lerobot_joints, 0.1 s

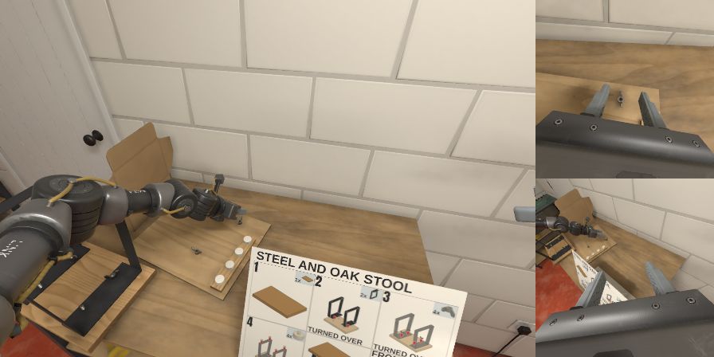R joints 134 80 -108 130 -49 12 -73, 482 -318 471, 58 58 -57, 71 -70 0, 70. L joints 76 30 -111 64 -14 -12 -78, 767 245 95, 69 -25 -68, -34 -94 0, 52. Torso joints 867. Base. Camera 135 16 727, 78 14 -60, 18 -98 0
{"right_j1.pos": 133.8, "right_j2.pos": 80.4, "right_j3.pos": -107.9, "right_j4.pos": 129.7, "right_j5.pos": -49.0, "right_j6.pos": 12.0, "right_j7.pos": -72.5, "right_grip.pos": 63, "left_j1.pos": 75.8, "left_j2.pos": 30.0, "left_j3.pos": -110.7, "left_j4.pos": 64.2, "left_j5.pos": -14.0, "left_j6.pos": -11.8, "left_j7.pos": -78.3, "left_grip.pos": 47, "t1.pos": 867.1, "forward.pos": 0.0, "left.pos": 0.0, "turn_left.pos": 0.0}

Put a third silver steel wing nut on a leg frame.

{"right_j1.pos": 133.8, "right_j2.pos": 80.4, "right_j3.pos": -107.9, "right_j4.pos": 129.7, "right_j5.pos": -49.0, "right_j6.pos": 11.9, "right_j7.pos": -72.5, "right_grip.pos": 63, "left_j1.pos": 73.4, "left_j2.pos": 28.7, "left_j3.pos": -110.8, "left_j4.pos": 61.2, "left_j5.pos": -11.8, "left_j6.pos": -11.0, "left_j7.pos": -79.3, "left_grip.pos": 47, "t1.pos": 867.3, "forward.pos": -0.1, "left.pos": 0.0, "turn_left.pos": 0.0}
